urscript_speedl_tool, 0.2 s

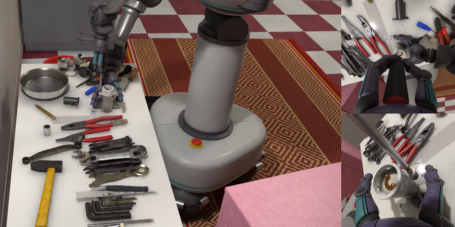R -103 791 1150, 0 50 -87, -87 44 25, 83, tips 0 -49 96, 8 48 97, -8 48 97. L -129 683 1164, -2 100 0, 20 0 98, 7, tips 0 10 95, 8 -5 94, -8 -12 96. Camera 838, 7 58 81, 99 -11 0

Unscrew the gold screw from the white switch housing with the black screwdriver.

speedl(in_tool([0.000, 0.000, 0.000, 0.00, 0.00, 0.00]), a=5) # right
rq_move(0) # right
set_thumb([0.000, 0.000, 0.000]) # right
set_index([0.000, 0.000, 0.000]) # right
set_middle([0.000, 0.000, 0.000]) # right
speedl(in_tool([-0.002, -0.006, 0.000, 0.04, 0.02, -2.05]), a=5) # left
rq_move(255) # left
set_thumb([0.000, 0.000, 0.000]) # left
set_index([0.000, 0.000, 0.000]) # left
set_middle([0.000, 0.000, 0.000]) # left
